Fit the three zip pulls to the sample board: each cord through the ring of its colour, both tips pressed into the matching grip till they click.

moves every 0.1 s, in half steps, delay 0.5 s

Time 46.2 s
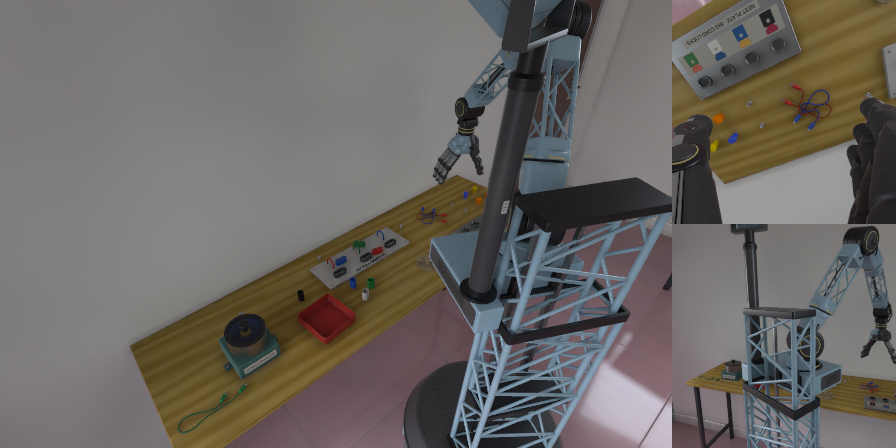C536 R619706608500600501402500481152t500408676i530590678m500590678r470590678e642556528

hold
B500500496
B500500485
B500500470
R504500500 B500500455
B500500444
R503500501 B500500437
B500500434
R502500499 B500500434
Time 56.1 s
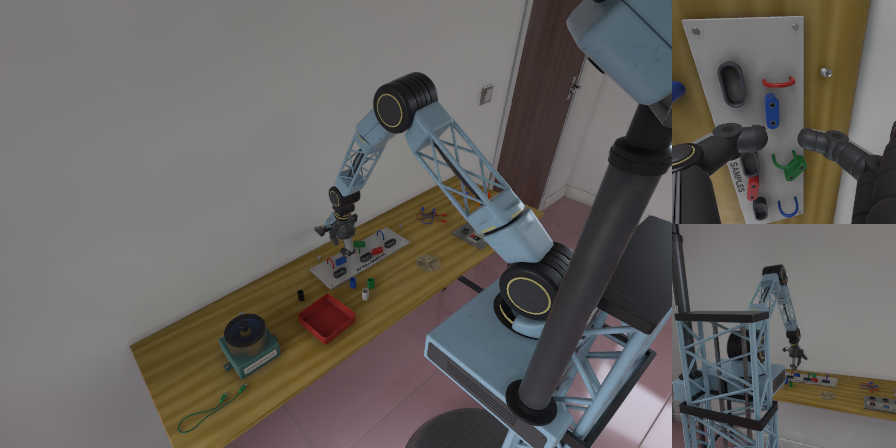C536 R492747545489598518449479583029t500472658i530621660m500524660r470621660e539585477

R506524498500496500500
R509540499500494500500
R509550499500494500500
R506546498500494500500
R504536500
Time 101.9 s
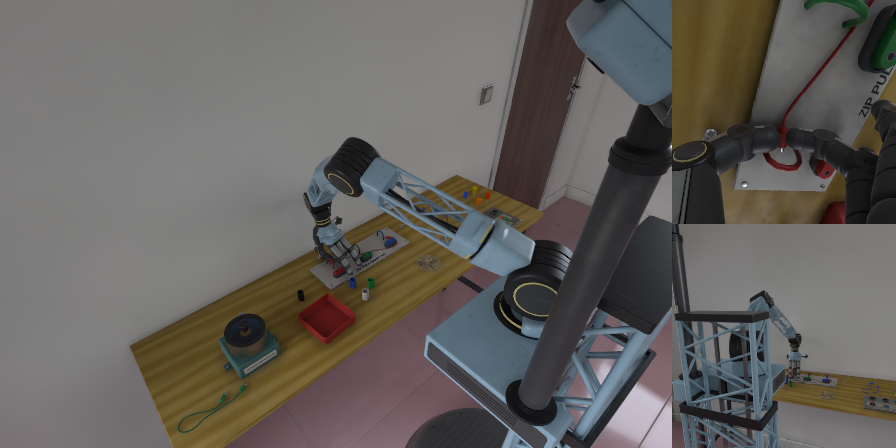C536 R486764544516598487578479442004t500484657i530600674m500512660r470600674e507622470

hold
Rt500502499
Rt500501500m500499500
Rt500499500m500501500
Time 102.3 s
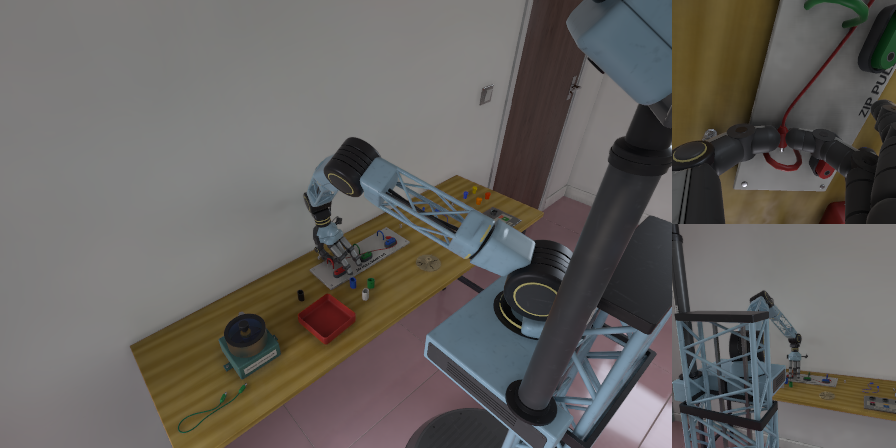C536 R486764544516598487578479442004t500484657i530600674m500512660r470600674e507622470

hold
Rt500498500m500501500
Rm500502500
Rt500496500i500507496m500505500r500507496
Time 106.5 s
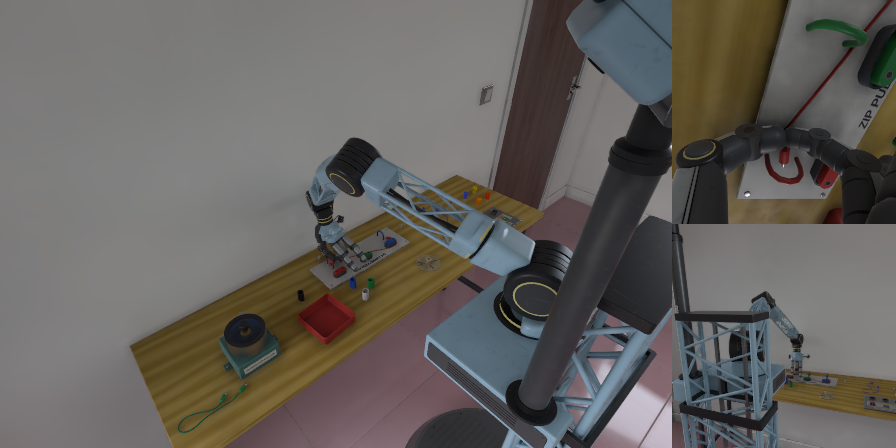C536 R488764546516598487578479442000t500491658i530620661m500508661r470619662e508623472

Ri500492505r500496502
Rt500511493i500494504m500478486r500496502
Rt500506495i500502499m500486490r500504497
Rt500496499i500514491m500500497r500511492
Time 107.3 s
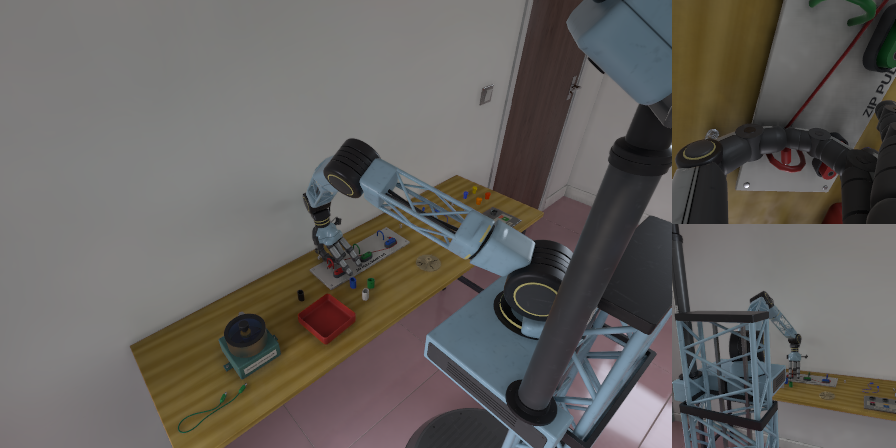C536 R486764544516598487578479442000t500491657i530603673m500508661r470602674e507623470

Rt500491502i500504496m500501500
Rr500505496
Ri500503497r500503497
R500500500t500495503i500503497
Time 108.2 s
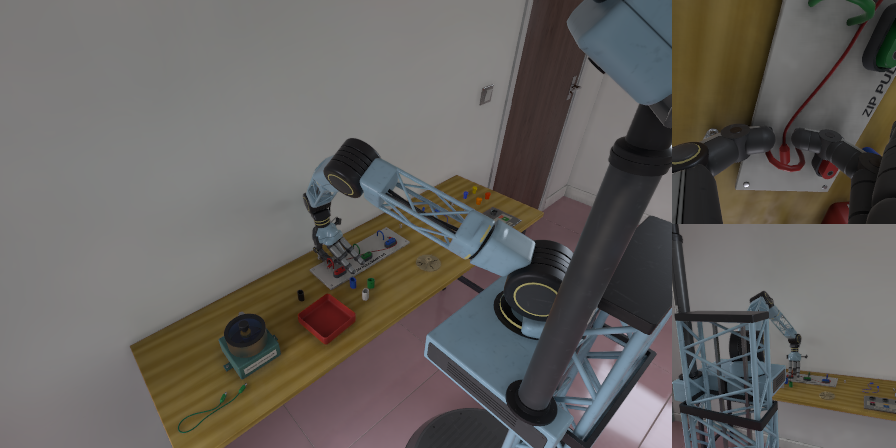C536 R486764544516598487579480442015t500479656i530621660m500518660r470621661e507622470

R473474472493518504500
R471486474494518506500
R480492480495512503500t500501499
R491496489497506502500
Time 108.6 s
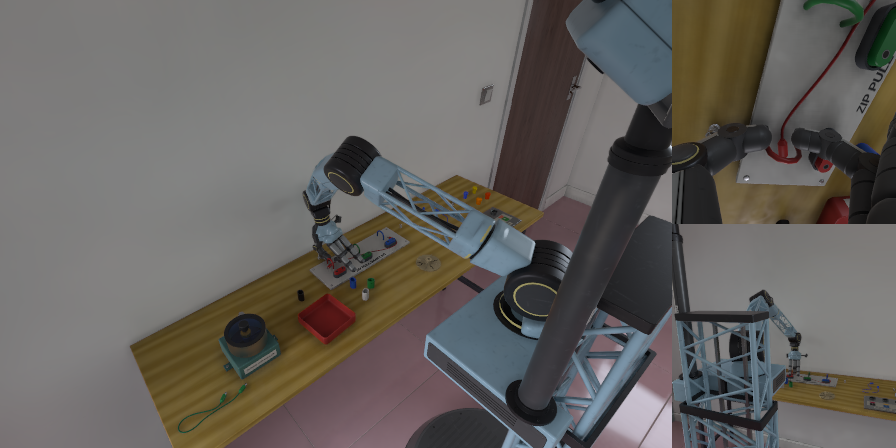C536 R486761544516598487578479441019t500475659i530619662m500518660r470623659e507620469

hold
R500500500
hold
hold
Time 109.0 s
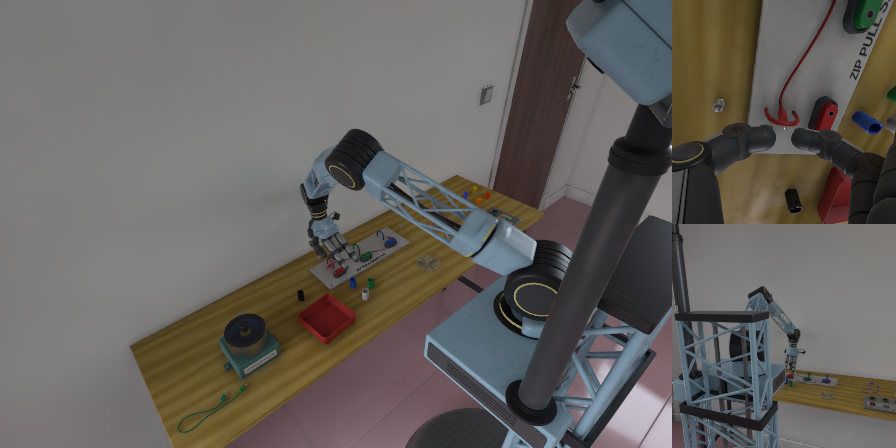C536 R480754539511598482572480433015t500480659i530623658m500518660r470624658e508615467

R502502499501500497500
R503512498506504491500
R506524494514506484500
R507536493516506480500
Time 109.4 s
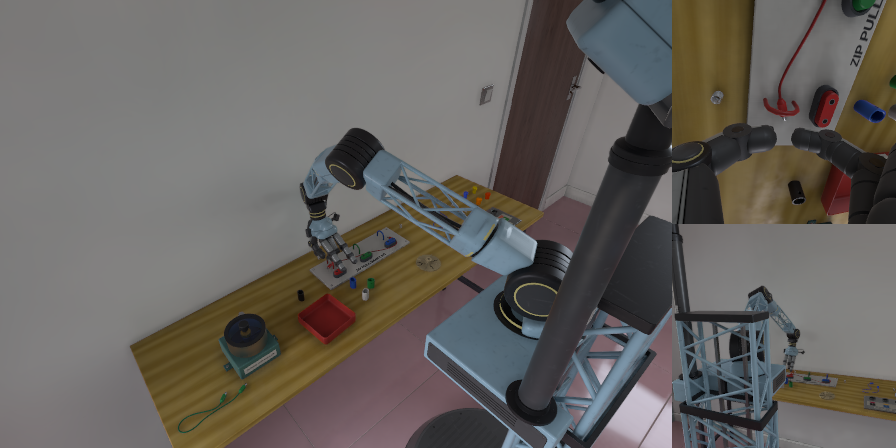C536 R479754537510598481570479432014t500480658i530624657m500518660r470624658e508615467

R506538494514506481500
R504534500508504487500
R500522500
R503510501
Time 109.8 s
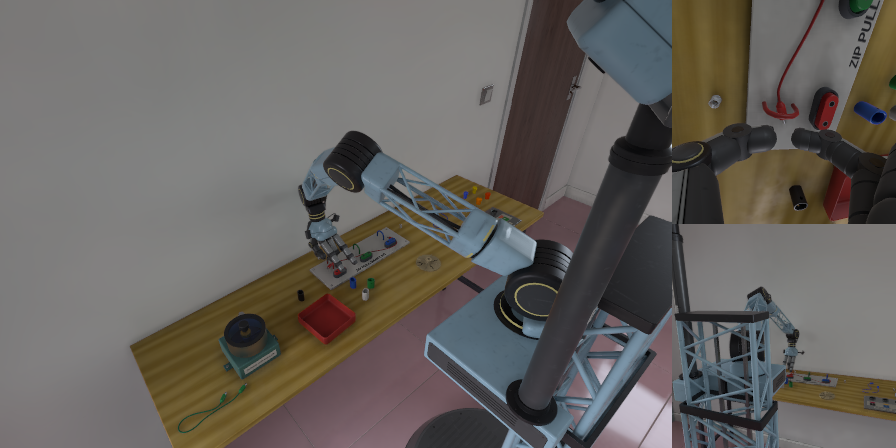C536 R480756537514598483568478430014t500480658i530624657m500518660r470624658e507616466

R502504499
Rt500499500
hold
Rt500501500m500498500
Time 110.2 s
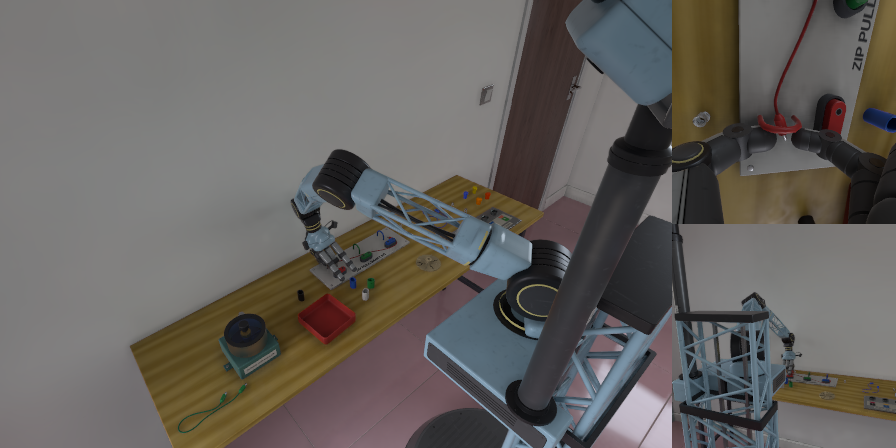C536 R481763536524597490563477426014t500480658i530624657m500518660r470624658e500624459

R500500500t500504500m500495500
hold
Rt500504500m500495500
Rt500504500m500495500
Rm500495500
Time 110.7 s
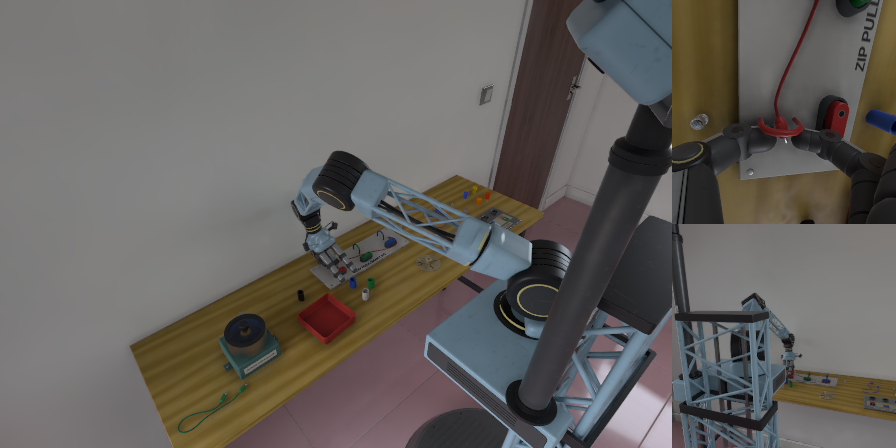C536 R481764536524597491563477426014t500480657i530624657m500518660r470624658e500625459

Rt500499500m500499499
Rt500501499i500499501m500496497r500499501
Rt500503497i500495504m500493495r500495504
Rt500504497i500490508m500493496r500491507
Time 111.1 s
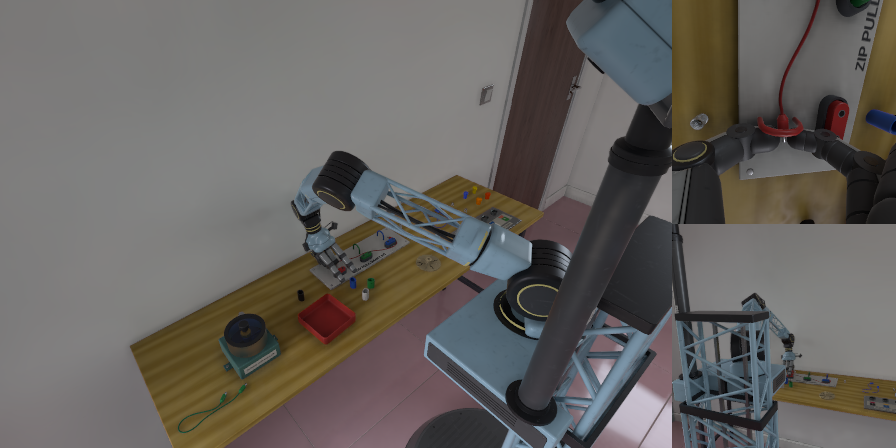C536 R481764536524597491563477426005t500484657i530624657m500512660r470624658e500625459

Rt500505497m500492496r500491507
Ri500492506r500492506
Ri500492506r500492505
Ri500492505r500492505
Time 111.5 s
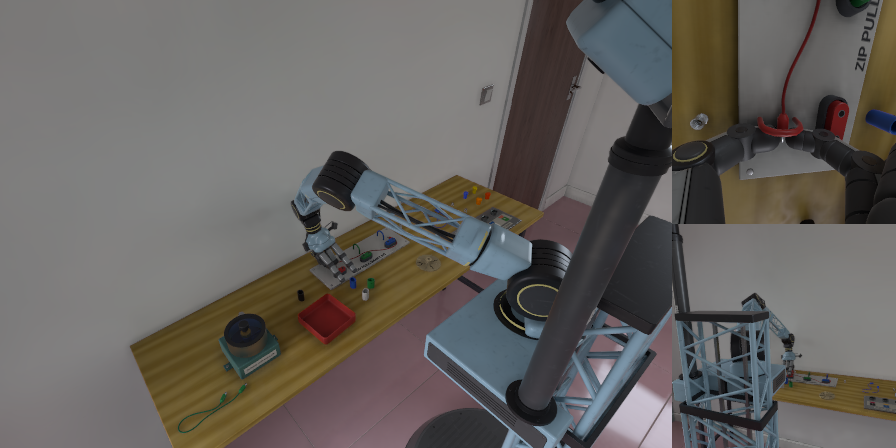C536 R481764536524597491563477426005t500484658i530624658m500512660r470623658e500625459

Ri500492505r500492505
R496498498i500493504r500492505
R491496497500502500500i500492504r500492505
R484494494500504500500i500493504r500493504
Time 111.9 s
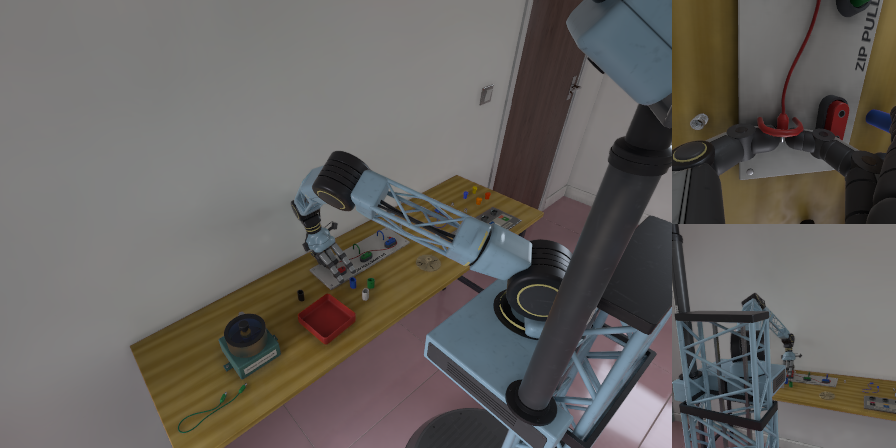C536 R481764536524597491563477426004t500484658i530614666m500511660r470613666e500625459

R480496491500504500500
R477498491500504500500i500495502
R477500491500504500500e489514486
R481504493500504500500e486520483
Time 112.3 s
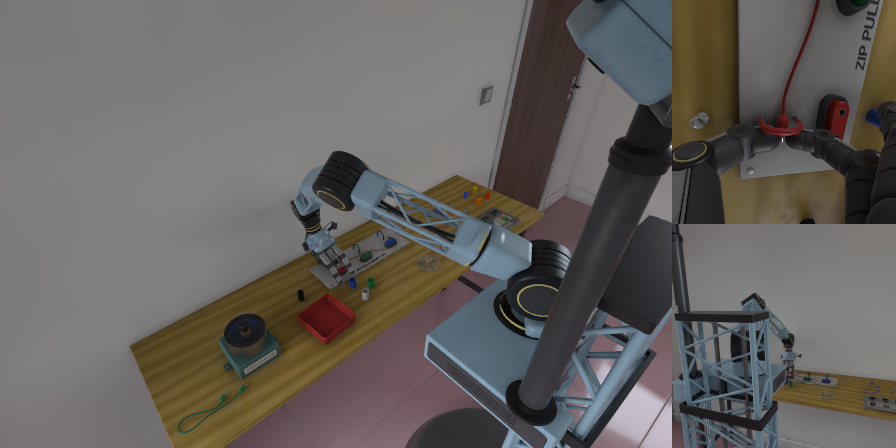C536 R480764536524597490563477426004t500484658i530605672m500511660r470603672e500625459

R487508494500504500500i500498501r500499500e489520486
R492504498
hold
Rr500498501
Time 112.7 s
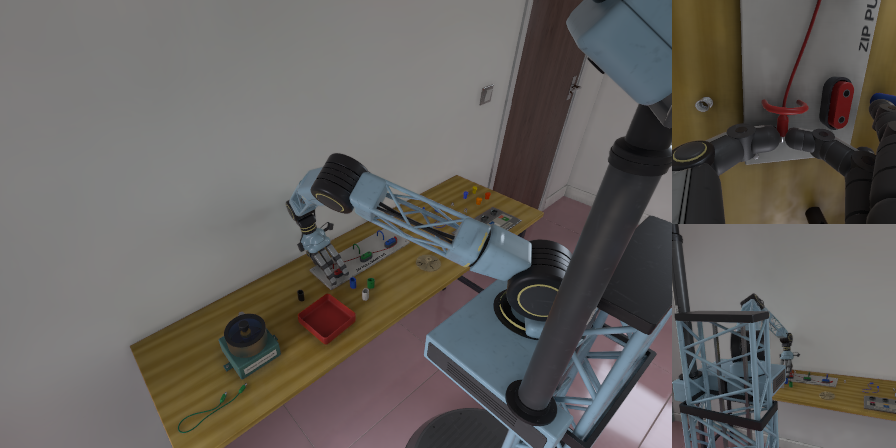C536 R476763534524597490560477424004t500484658i530597675m500511660r470598675e499626458

hold
Rt500504498m500494498
Rt500501499m500498499r500501500
Rt500499500m500501500r500502499
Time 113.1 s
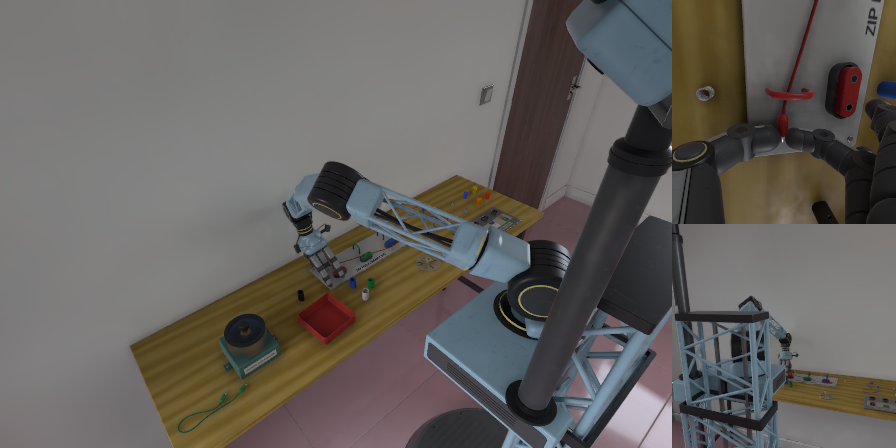C536 R473764533524597489559477422004t500484658i530595676m500511660r470597675e496630455

hold
Rt500498500m500502500
hold
Rt500496500i500504498m500504500r500503498
Rt500497500i500516491m500505500r500515491
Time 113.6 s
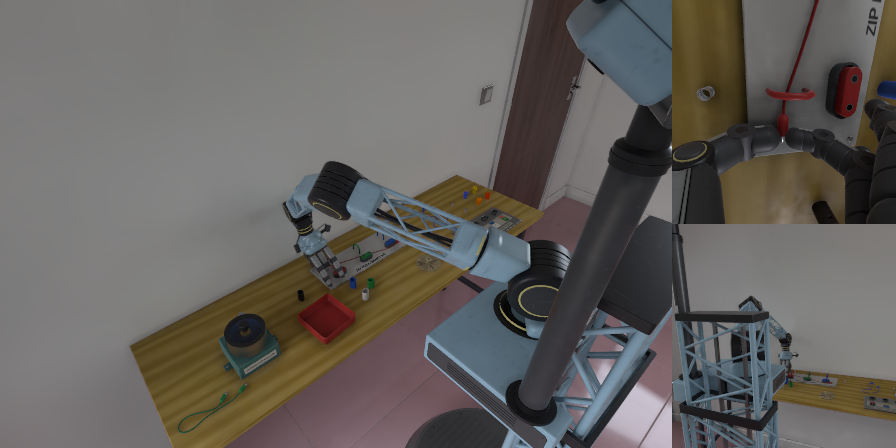C536 R473764533523597489559477422004t500484658i530594677m500511660r470596676e496630455

Rt500499500i500520489m500504500r500517490
Ri500519488r500516490
Ri500513491r500512492
hold
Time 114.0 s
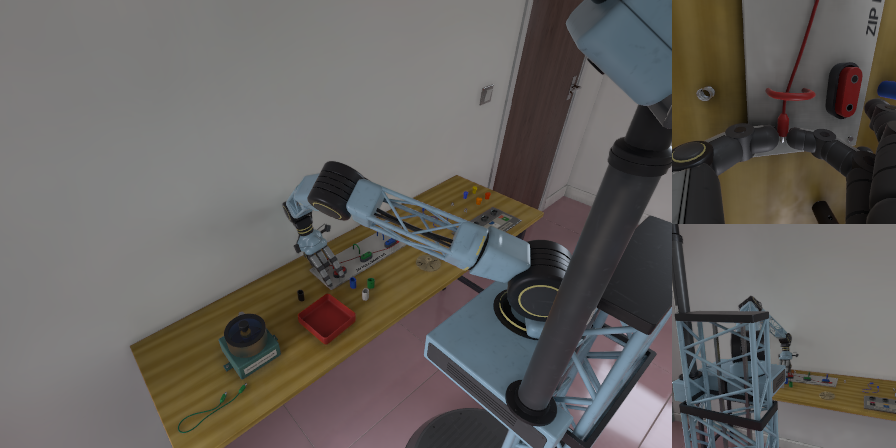C536 R473764533523597489559477422007t500482658i530594677m500513660r470597675e496630455

Ri500506495r500506495
R500500500499500503500i500505496r500504496
R500500500499504506500i500504496r500504497
R504500502493514522500
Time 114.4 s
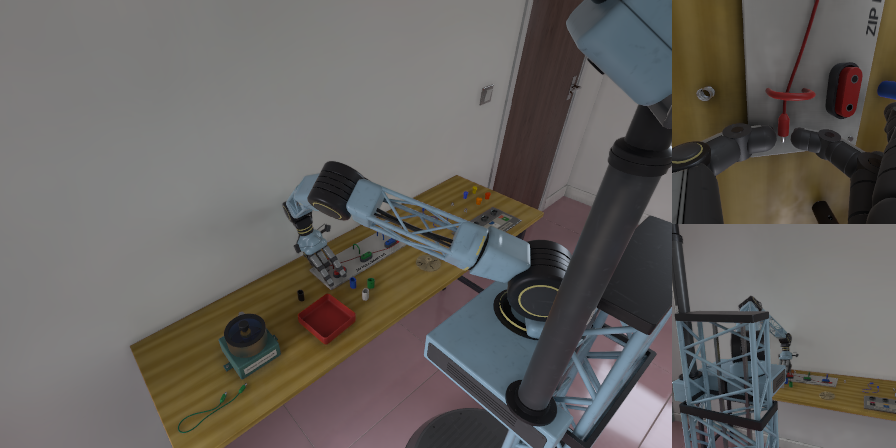C536 R473764533523597489559477422014t500480658i530613667m500517660r470613666e496630455

R508500505486522538500
R512500507480528546500i500501499
R510500505477530549500e578452595
R508500505474530548500i500501500e570476586
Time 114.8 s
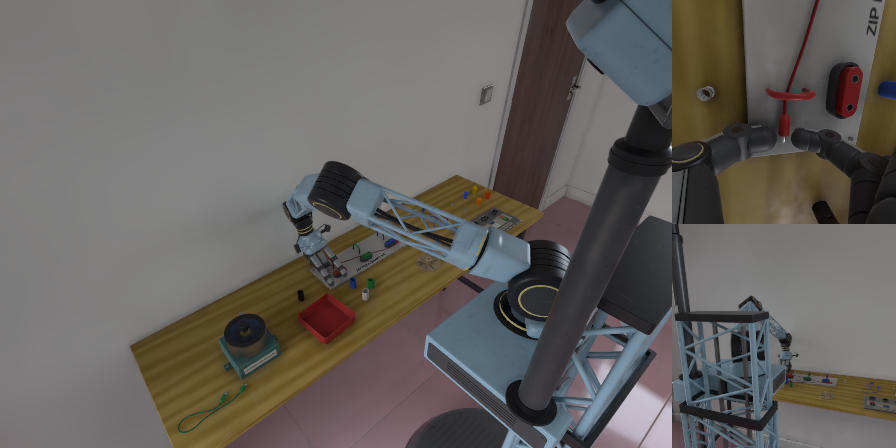C536 R473764533523597489559477422014t500481658i530621660m500517660r470620661e497629456

R508500505473528546500e568492582
R507502507475524542500t500499501e569504584
R509502506477520534500
R505502504485512521500
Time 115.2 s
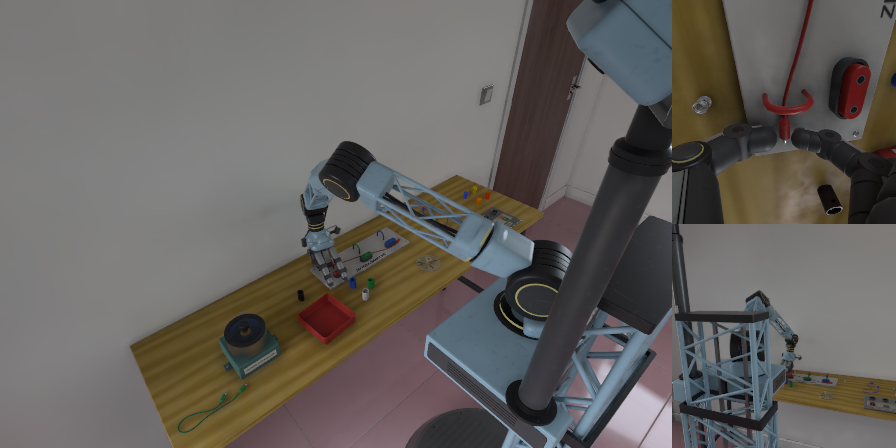C536 R474764534499598479551483416013t500481658i530623658m500517660r470624658e506620467

hold
Rt500497502
hold
R502502499t500499502i500500499m500498500
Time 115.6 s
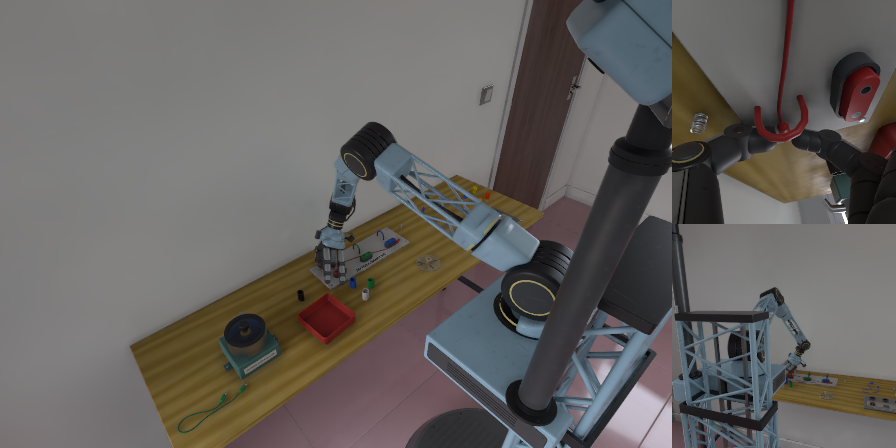C536 R474763535463587466540482410013t500482657i530625657m500517660r470624657e520617484

Rt500503501m500495500
Rt500504501m500495500
Rm500495500
Rt500504500m500495499
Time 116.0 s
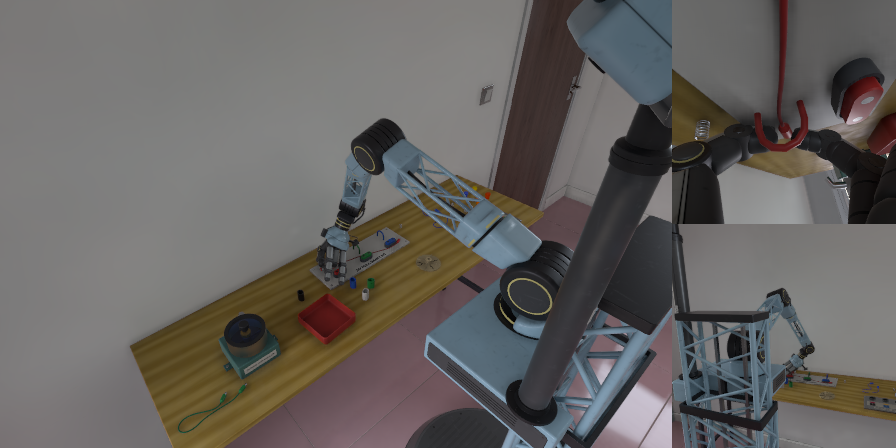C536 R475763535453581464537480409013t500482657i530624657m500517660r470624657e525618490

Rt500499500m500499499
Rt500500499i500504497m500497498r500498502
Ri500501499r500493506
Rt500501499i500499500m500496498
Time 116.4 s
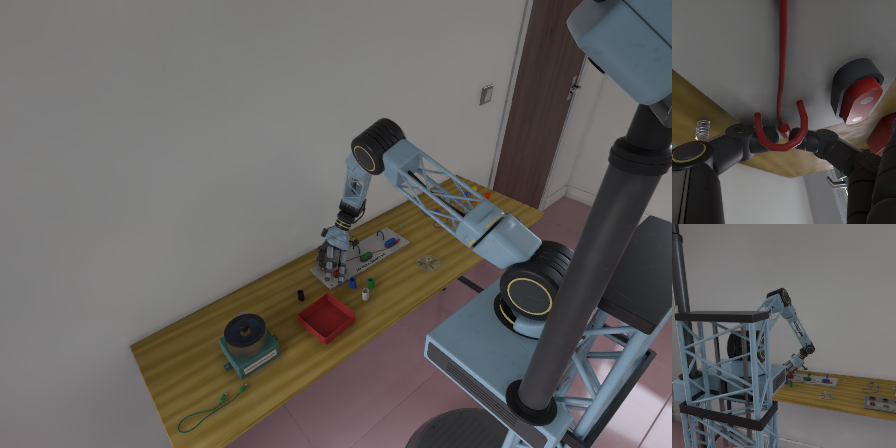C536 R475763535453580463537480409007t500483658i530620661m500514660r470624657e525618490

Ri500497502r500493505
Ri500494504r500495504
Ri500493505r500495504
Rr500495503
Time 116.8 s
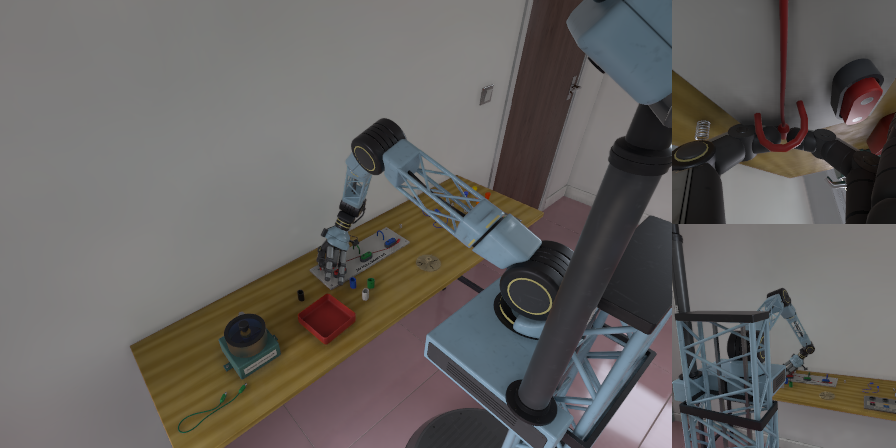C536 R475763535453580463537480409005t500485658i530620662m500513660r470624657e525618490

hold
hold
R499498498t500501500i500498501
R495492496
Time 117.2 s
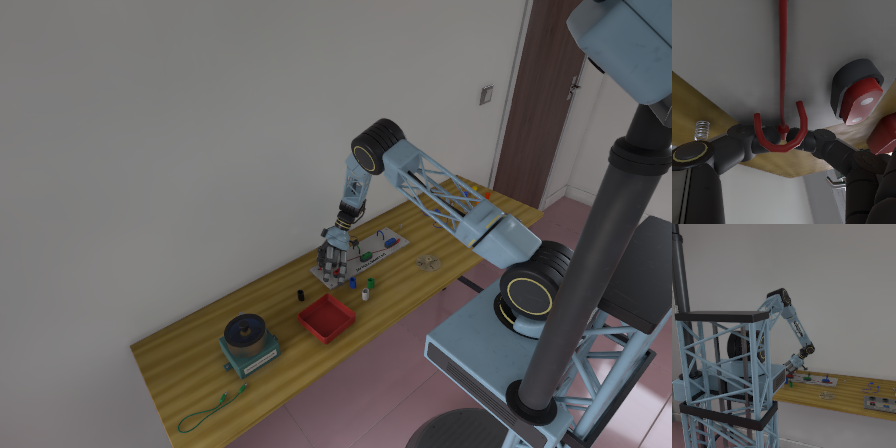C536 R475763535453580463537480409005t500484657i530618663m500512660r470616664e525618490

R490484492
R489476490
R490478492
R491484494
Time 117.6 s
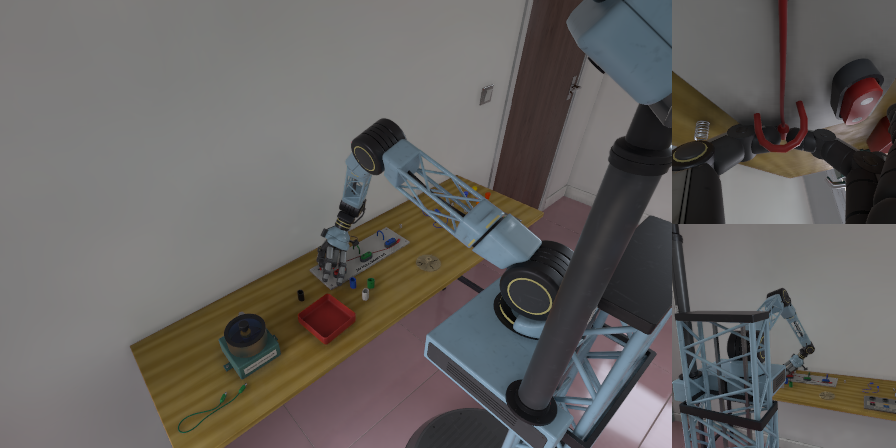C536 R475763535453580463537480409005t500484657i530612667m500512660r470611667e525618490

R495492496
R499496498
R500500500498500501500
R500500500
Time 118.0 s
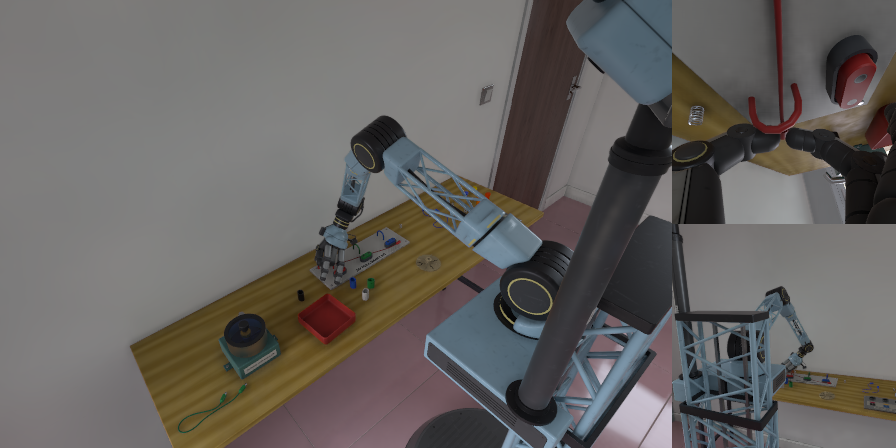C536 R473760534453580463536480409005t500484658i530610667m500512660r470611667e525615488

hold
hold
R497490495508490495500
R492480488520478490500t500504498i500499501m500495497r500499501
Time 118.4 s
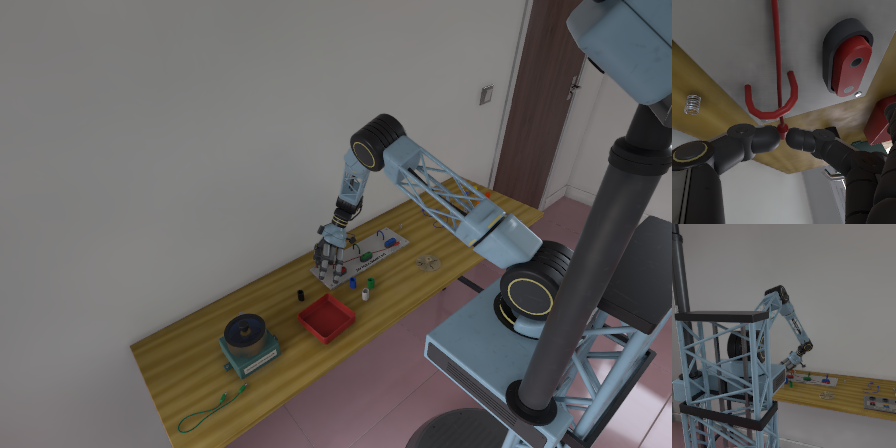C536 R472758533453580463537480409005t500484658i530610667m500512660r470611667e525614487

R483468478531462482500t500506497i500496503m500492496r500495503
R479462471537448476500t500508495i500494504m500487493r500494504
R476460470539434482500t500510494i500492505m500485491r500492505
R476468470535424492500t500511493i500492505m500483489r500492504
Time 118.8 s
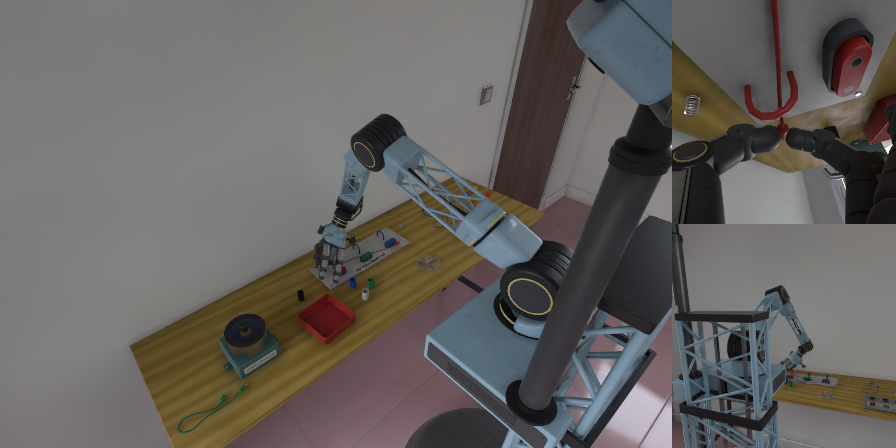C536 R472758533454580463537480409005t500484658i530610667m500512660r470611667e525614488

R478480476530416502500t500512492i500492504m500481488r500492504e482478450
R479488478525408513500t500513492i500494503m500480487r500493504e497478473
R480492480521404515500i500496502m500479487r500495503e510476489
R480492480521404515500i500497501e515476497
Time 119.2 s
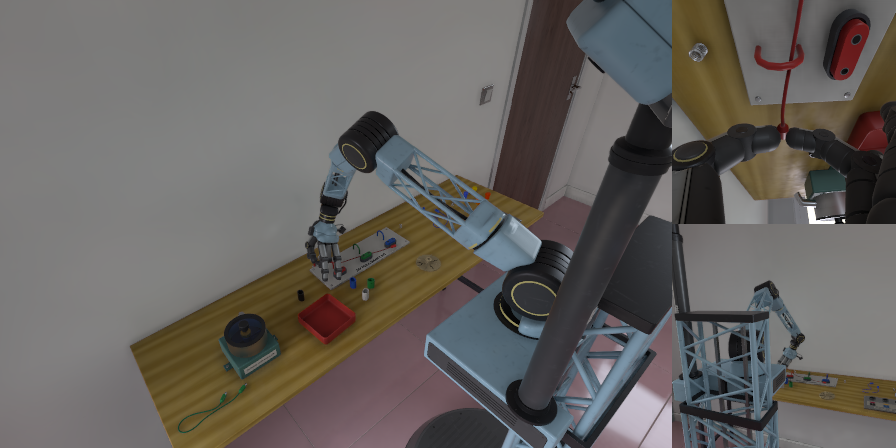C536 R469752528475593472563493422004t500484658i530606670m500512660r470606670e517607474

R479490478521402515500e516476499
R478490476520400513500e516476499
R479490478520400513500e514480500
R479492478519402511500
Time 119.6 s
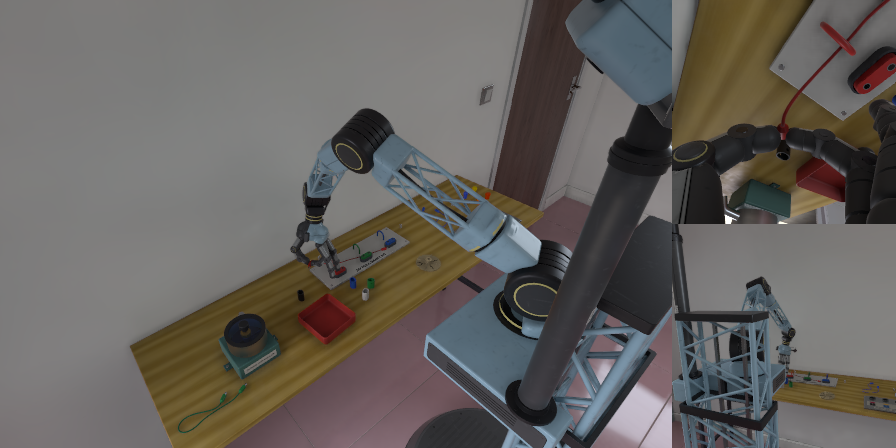C536 R465748523486597481597510476004t500484658i530598675m500512660r470598675e513601463

R479492475518402510500
R478490476517400508500
R477490479518400505500
R479492478518402505500
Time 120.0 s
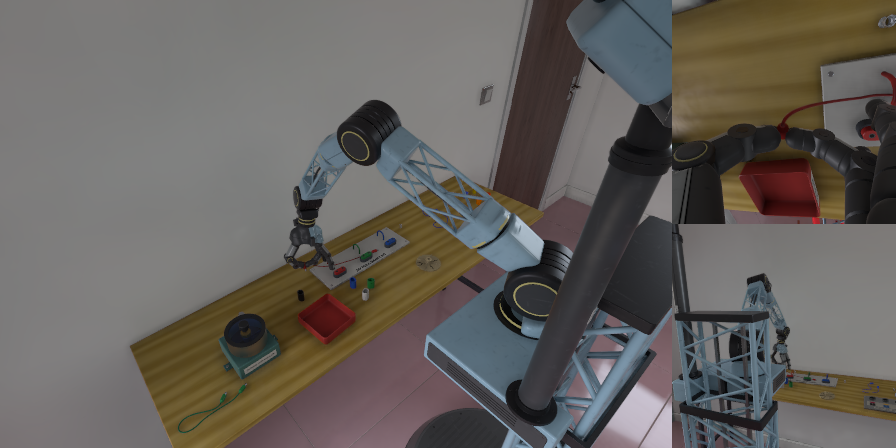C536 R460746519488598487585517550004t500484658i530595676m500512661r470596676e516596463

R483494480514416503500
R487494487511438502500
R493496493506466501500
R498498497502488499500
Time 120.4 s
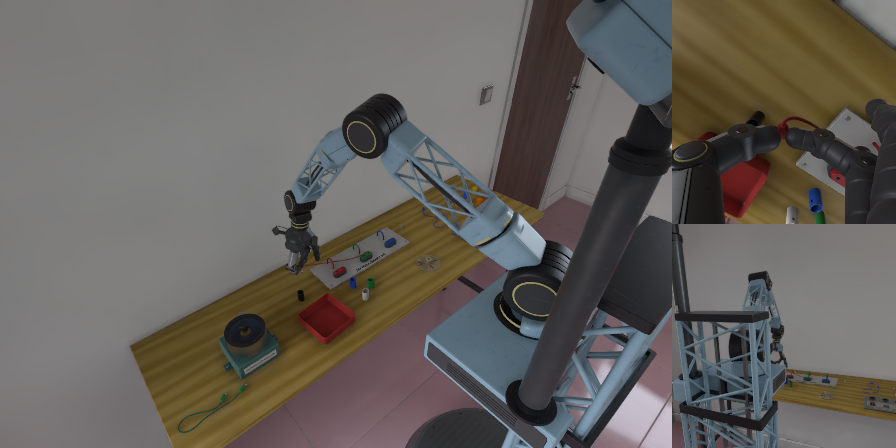C536 R455744514489599492527511596004t500484658i530595676m500512661r470596676e520592463

R500500500500498500500i500499501m500481488r500499500
R500500500t500509494i500498501m500486492r500497501
Rt500507496m500490495
Rr500499500
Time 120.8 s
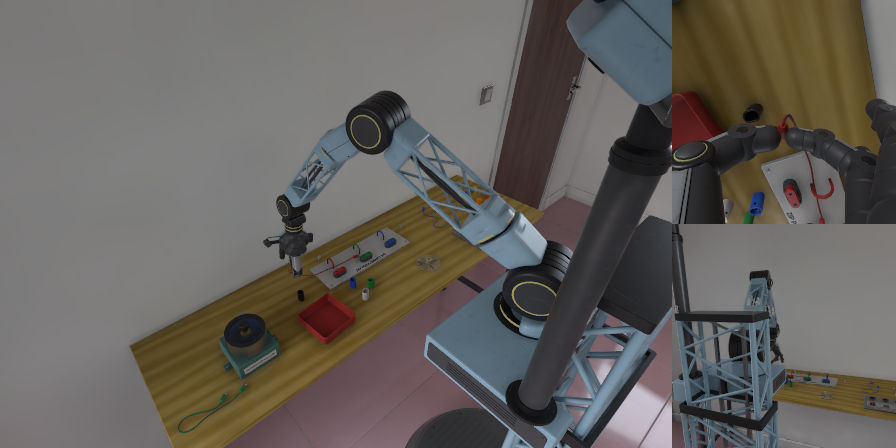C536 R452743510490599497471500596004t500484658i530595676m500512661r470595676e522591463

R512502504497498507500
R528504510493496514500i500501500m500490494r500501500
R540506517488494522500t500507496m500488493e567488571
R542506518487492525500t500509495m500486492r500501500e576492577
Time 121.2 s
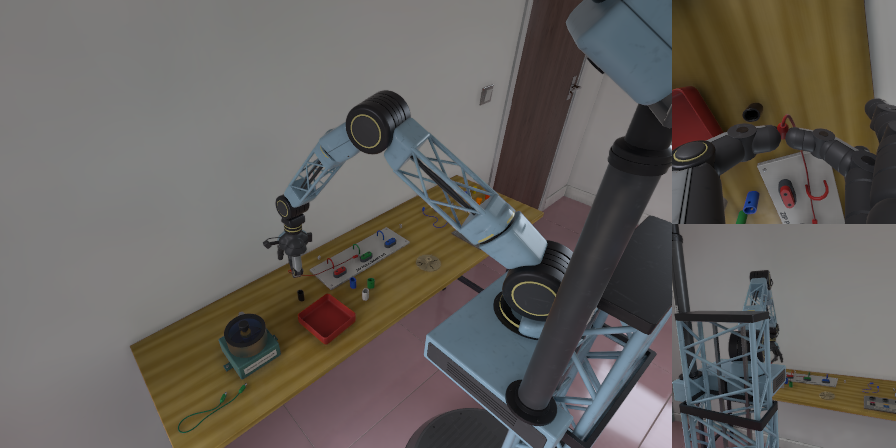C536 R452743510490599497469500595004t500484658i530594677m500512661r470594677e522590464

R542506518487492525500t500510494m500484490e580498579
R544506519487494525500t500511493m500482488e584504579
R544506519486494526500t500512492m500480487e588512581
R542506518487494528500t500513492m500479486e590518580
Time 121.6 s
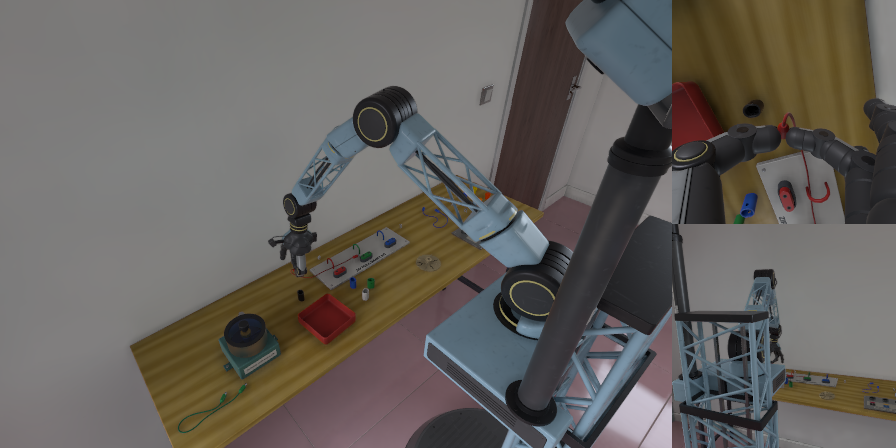C536 R455743512484598493467501594004t500485658i530594677m500512661r470594677e526589468

R542506518487496528500e593522578
R541506516487496528500e591530574
R544506519485496529500e594538572
R548508519485496531500e596546571
